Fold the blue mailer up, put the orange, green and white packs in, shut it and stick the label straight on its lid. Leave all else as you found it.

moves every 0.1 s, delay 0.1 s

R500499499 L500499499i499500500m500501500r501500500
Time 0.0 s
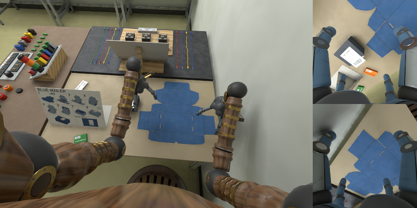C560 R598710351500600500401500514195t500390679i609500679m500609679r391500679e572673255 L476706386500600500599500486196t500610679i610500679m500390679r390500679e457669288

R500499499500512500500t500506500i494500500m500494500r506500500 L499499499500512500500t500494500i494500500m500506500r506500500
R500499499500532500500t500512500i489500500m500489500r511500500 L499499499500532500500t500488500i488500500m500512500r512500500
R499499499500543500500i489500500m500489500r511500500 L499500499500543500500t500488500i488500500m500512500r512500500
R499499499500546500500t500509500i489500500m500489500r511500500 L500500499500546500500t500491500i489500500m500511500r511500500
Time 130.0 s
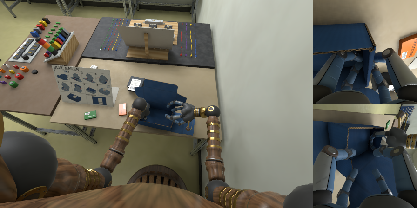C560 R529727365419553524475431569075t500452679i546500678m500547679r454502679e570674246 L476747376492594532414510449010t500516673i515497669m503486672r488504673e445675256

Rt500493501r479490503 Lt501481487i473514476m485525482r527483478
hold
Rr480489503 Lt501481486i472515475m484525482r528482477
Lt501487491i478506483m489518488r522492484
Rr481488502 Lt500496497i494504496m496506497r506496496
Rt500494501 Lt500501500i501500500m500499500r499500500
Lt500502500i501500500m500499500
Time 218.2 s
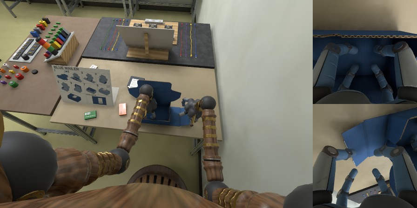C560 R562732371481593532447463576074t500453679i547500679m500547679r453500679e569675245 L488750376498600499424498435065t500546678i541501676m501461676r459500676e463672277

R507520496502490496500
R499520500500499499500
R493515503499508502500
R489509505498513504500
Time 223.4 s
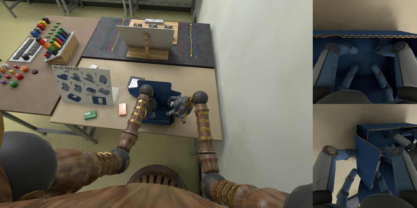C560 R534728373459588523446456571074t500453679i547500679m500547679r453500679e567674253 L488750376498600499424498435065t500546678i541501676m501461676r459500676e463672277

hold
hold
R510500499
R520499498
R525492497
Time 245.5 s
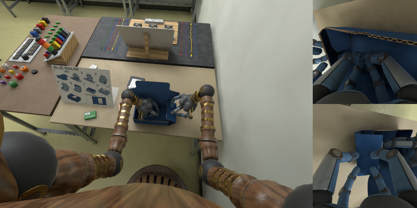C560 R539730371442581503447459574051t500465679i535500679m500535679r465500679e567671265 L503747373562579496440544433004t500513680i511501680m500489681r489501680e455673273

R506510498501500518500 L496509499
R504510499501500517500 L497510499500500502500t500492495i487501492m501513492r512501492
R500510500502501515500 L497510500t500481488i469501479m500531478r530501479
R495510500501501511500 L498509500t500471479i455502462m500546461r544502463
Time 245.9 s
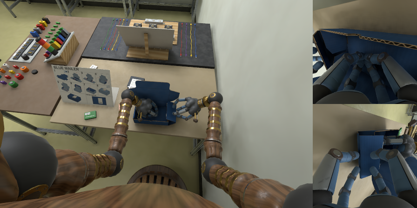C560 R540734371421561505462444573051t500465679i535500679m500535679r465500679e569670269 L501749373559580496438542433001t500509677i510499679m501489680r491498679e456673274

R490504501500500501500 Lt500469477i452502458m500549456r546502459
R486498501499500491500 Li453502458
R485495500499500485500 Lm499549457r546503460
R485494500499500483500
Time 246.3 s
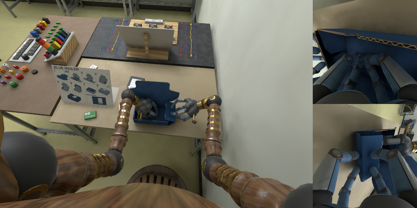C560 R536735371426567505457448574051t500465679i535500679m500535679r465500679e568671267 L501749373559581495438542433000t500507676i509499679m501489680r492497678e456673274

R484495501499500482500 Lm499550457
R482497501499500482500 Li453502458r546503459
R481501501498500482500 Lt500470478i452501458r547502459
R480504501498500484500 Lm499550456
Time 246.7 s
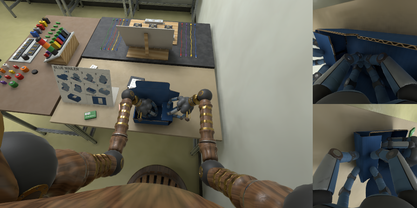C560 R530734372444583504446460574051t500465679i536500679m500535679r465500679e564671265 L501749373559581496438542433000t500507677i509499679m501489680r492498679e456673274

R487504501500500491500
R495504500t500501500i499500500m500499500
R500504500500500502500t500505498i494500498m500494498r506501498 Lt500470477
R501504500500500503500t500506498i491500497m500491497r508501497
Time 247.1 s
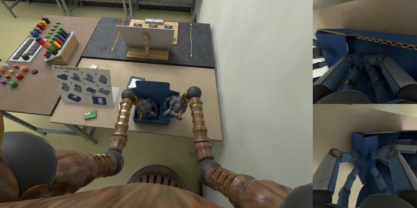C560 R526736372454589503442467575050t500465679i535500679m500535679r464499679e563671266 L502749373559580496438542433000t500507677i509498680m501489681r492497679e456673274

R501503500t500505498
R500502499500500499500m499495498
R500501499500500498500
R500501499500499498500i498500499
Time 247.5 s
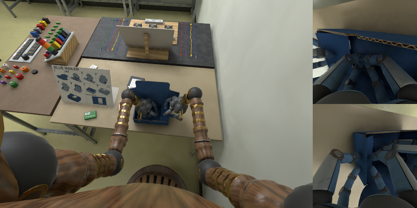C560 R527737372453588504443467575039t500470677i529500677m500529677r468499677e563671266 L501749373559581496438542433000t500507677i509498680m501489681r492497679e456673274

R499500499499499495500
R499499500499500492500t500501499i497500498m500497498r505501498
R499499500499500491500t500503499i495499498m500495498r507501498
R498499500499500491500t500504499i494499498m500494498r507501498
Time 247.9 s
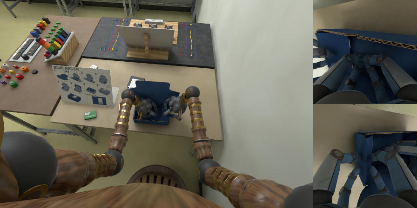C560 R527738372461592503440472575037t500471677i528501676m500527676r470499677e562671267 L501749373559581496438542433000t500507677i510498680m501489681r492497679e456673274

Rt500504499i494499498m500494498r507501497
R499499500500500498500t500504499i494500498m500494498r508501497
Rt500506498i493500498m499494498r510501496
Rt500506497i493499497m499493497r510501496
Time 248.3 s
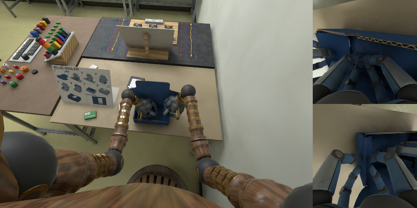C560 R527737372468595502438477575029t500474676i523501675m501522675r474499676e561671267 L501749373559581496438542433000t500507677i510498680m501489681r492497679e456673274

Rt500507497i492499497m499493497r511502495
Rt500507497i492499496m499492496r511502495
Ri492498496m499492496r512502494
Rt500507497i492498496m498491496r513503494
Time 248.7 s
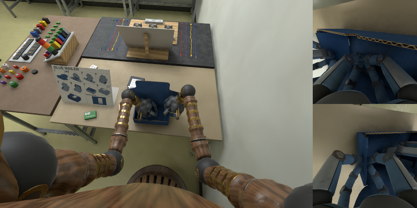C560 R527738372468595502438477575021t500478675i519501674m501519673r477498675e561671267 L501749373559581495438542433000t500507677i509498680m501489681r492497679e456673274

Rt500507497i491498496m498491496r513503494
Rt500507497i491498495m498491496r513503493
Rt500507497i490498495m498490495r514503493
Rt500507496i489498494m498490494r515504492 L501503499500499500500
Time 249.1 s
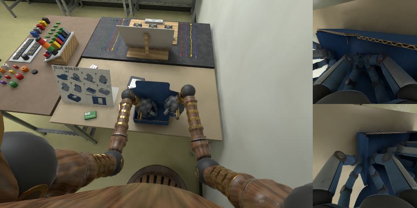C560 R527738372468595502438477575017t500480674i517501673m501517673r479498675e561671267 L501749373559581496438542433000t500507677i509498680m501489681r492497679e456673274

Rt500508496i488498493m498489493r516504491 L503498499500499498500
R499499499t500506496i490498494m498491494r513505493 L510496499500500495500
Rt500504498i492498496m497493496r509505495 L517495498500500493500
Rt500498501i500497500m497500500r501505500 L522496496500500492500
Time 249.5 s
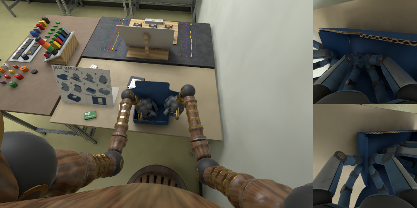C560 R527737371468595502438478575016t500481674i517501673m501517673r481498674e562671266 L505748372563578496441544433000t500508678i509499680m501489681r492498679e456673273

Rr500505500 L525499496500500492500
Rt500498501i500497500m497500500r499506500 L523501497500500494500
L518501498500500497500
R501496500501500502500i500497499r499505500 L512503498
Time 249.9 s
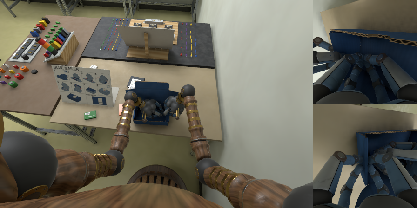C560 R527737371468595502438477575020t500479675i519501674m501519674r480499675e561671266 L514748372570571495445549433000t500508678i509499680m501489681r492498679e457673274

R502490499501500503500r501504500 L507506498500500499500t500472479i456500463m499546461r543502463
R504486499500500504500i498497499m497498499r502504499 L503505499t500478484i463500472m500539470r536501472
R504484499500500505500t500503499i496499499m498496498r506502498 Lt500475481i458500466m500544464r541501466
R507488499i496501499m501495498r507499497 Lt500470476i453501458m499549456r546502458
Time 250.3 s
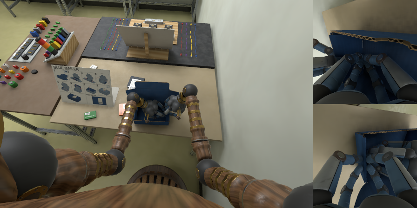C560 R528733372464593503439474575021t500478675i519498674m499519674r478502675e563671266 L517749372571570495446550433000t500507678i510499680m501489681r492498680e458672275

R511492499500499499500t500504499i496502498m501495498r507498497 Li452501457m499550455r547502457
R510497499500499497500t500493504i510502506m501510506r491498505 Lt500469476
R506502499500500497500i511501506
R503506499 Lm499550456
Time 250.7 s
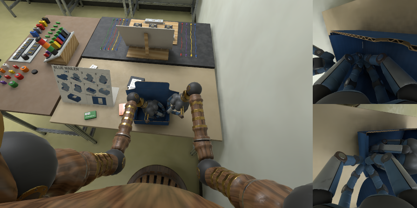C560 R532731371465594503438475575027t500476678i522500677m500522677r477500677e563671266 L517749372571570495446550433000t500507677i509499680m501489681r492498679e458672275

R501507499
R500499499i503499501m500503501 L500499499
Rm499503501
Ri502499501
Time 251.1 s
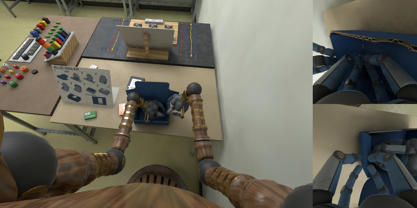C560 R532731372465594503438475575033t500473679i526500678m500526679r473500679e563671266 L517749372571570495446550433000t500507678i509499680m501489681r492498679e458672275

R500500499
Ri502500501
Lt500470477i453501459m499549457r546502459
R499503499 L501501500t500475482i459501468m499543466r540502468
R499507498 L501503500t500480487i466501476m499536475r533502476
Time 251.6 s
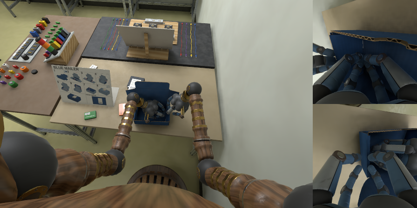C560 R532731372465594503438475575033t500473679i526500678m500526679r473500679e563671266 L517749372571570495446550433000t500507678i510499680m501489681r492498679e458672275

R499508498m500502500 L501503499t500483490i470501480m499532479r529502481
R500508498i502500502 Lt500480487i465501475m499537474r533502476
Rm500501501 Lt500477484i461501470m499541469r538502471
Lt500474481i457501465m499546463r542503465
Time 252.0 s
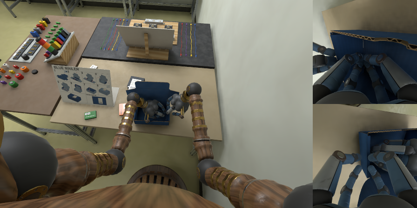C560 R532731372465593503438475575035t500473679i526501678m500528678r473500679e563671266 L517749372571570495446550433000t500507678i510499680m501488681r492497680e458672276

Ri503498503 Lt500470477i453501459m499550457r546503459
Rm500500501 Lt500469476i451501457m499551455r548503457
hold
hold
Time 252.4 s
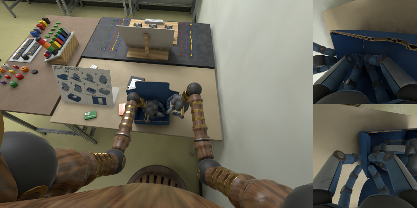C560 R532731372464593503438475575034t500473679i526501679m500527679r473500679e563671266 L517749372571570495446550433000t500507678i509499680m501489681r492497680e458672276

Ri503497502
hold
Rm499500500 Li452501456
hold
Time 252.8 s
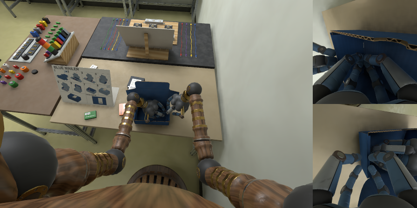C560 R532731372464593503438475575034t500473679i527501679m501527679r473500679e563671266 L517749372571570495446550433000t500507678i509499680m501489681r492497680e458672276

hold
Ri503497502m499499500
hold
Ri503496502 L501502499501499500500
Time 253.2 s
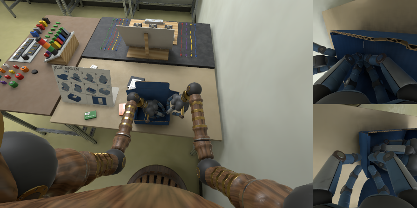C560 R532731372464593502438475575034t500473679i527501679m500527679r473500679e563671266 L517749372571570495446550433000t500507678i509499680m501489681r492497680e458672276

R500504499500498498500 L502499499501497500500
R500503500500496498500m498499500 L504497499500496500500
L507497499t500470477i453501458m499549457r546502459
Rm499501501 L508498498500500499500i453501459
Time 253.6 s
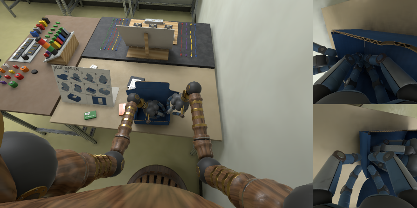C560 R532731372465594501436475572032t500473679i527499679m499525678r473500679e563670267 L519748372571570498448550431000t500507678i509499680m501490681r492498680e457673273

L509499498t500469476i452501457m499550456r548502457
L509499498500500499500
Ri503499502m501503501
hold
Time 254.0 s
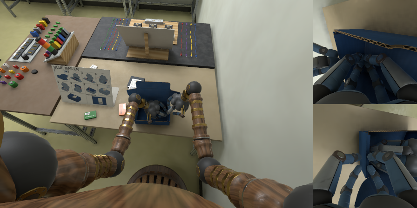C560 R532731372465594501436475573031t500473679i526497678m498524678r473500679e563670267 L521748372572570498449551430000t500508678i509499680m501490681r492498680e457673273

Ri504501503m502504502 Lt500470476i453500458m500548457r546502458
Rm502504502 Lt500476481i460500467m500541466r539503467
Ri505502503m502505502 L504499499t500481487i468499476m501534475r532503476
R497505498m503505502 L506500499t500487491i476499484m501525483r523503484
R496505498i506503503m501501500 L507500498t500493495i485498491m502516490r514503491
Rm500499499 L508500498t500499498i495497496m502506496r505503496
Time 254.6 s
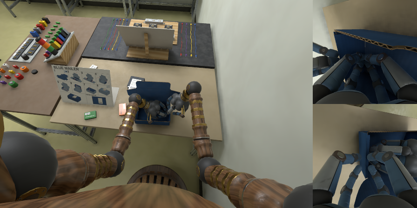C560 R532731372466594501435476572036t500473679i524497678m501529680r473500679e563670268 L521748372572570499449551430000t500510679i510501680m500490680r490500680e457673273

Ri508505504m499498499 L508500498m503505496r505503496
R498504499i509505504
Ri510506505 Lt500487492i481497488m502519487r520502487
L504500499t500475484i464497473m502536473r537501473
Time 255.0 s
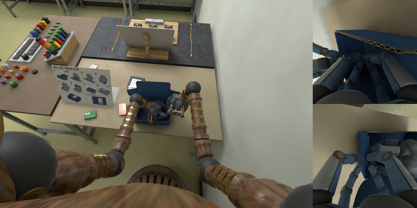C560 R532731372466594500435476572034t500473679i524497678m500527679r473500679e563670268 L522748372572570498449551430002t500512678i510501679m500490679r490501679e457673273

Ri511507505 Lt500502501i500498500m501500500r500501500
Ri511508505 L503500499t500499501i498498500m501502500r502501500
Ri512508505 Lt500498501i497498500
Ri512509505 Lr504500499
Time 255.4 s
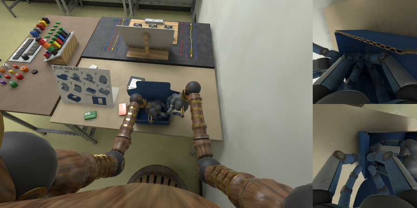C560 R532731372466594500435476572034t500473679i524497678m500527679r473500679e563670268 L522748372572570498449551431002t500512679i510501680m500490680r489501680e458673273

Ri513509505 L504503499t500495500i496498499m501504499
Ri500500499 L502505499t500487492i479499487m500521487r521501487
R502497498501501500500i495497498 Lt500476483i462500471m500539471r538501472
R504494498500502500500i494496497 Lt500467474i449501455m499551455r550502456
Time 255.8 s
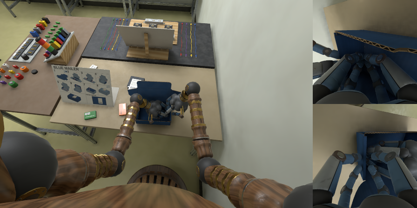C560 R531732372466594501435476572034t500473679i533505681m500527679r473500679e563671267 L523749372572569498449551431000t500508679i511499681m501489681r490498680e458673273

R506494499i495496498 L501502498500500500500t500468475
R506497499 Lm499550456
R504502499 L500502498
R501505499
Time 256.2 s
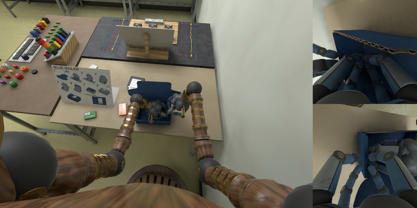C560 R533731371466594501437476573034t500473679i527500679m500527679r473500679e563671266 L523749372572569498449551431000t500507678i509499680m501490680r491498679e458673273

R499507499
R499508499
R499509499
R499509499
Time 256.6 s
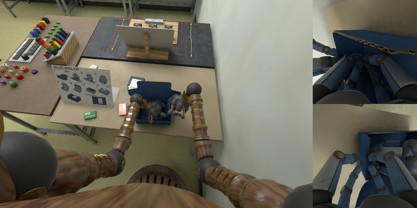C560 R533734372466594501437476573035t500473679i528501679m501527679r473500679e563671266 L523749372572569499449551431000t500508678i509499680m501490680r491498680e458673273

R500506499
Rm498498499
Ri498498499
hold
R501499499
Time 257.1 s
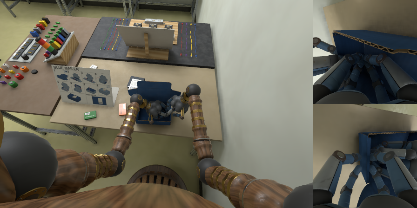C560 R533736372466594501437476573035t500473679i528501679m501528679r473500679e563671266 L523749372572569499449551431000t500507678i509499680m501490680r491498680e458673273

R499495500i497498499m498498499 L500503498
R498490501
R500487501m498497499 L500503498
R504488499i499500500m500499500
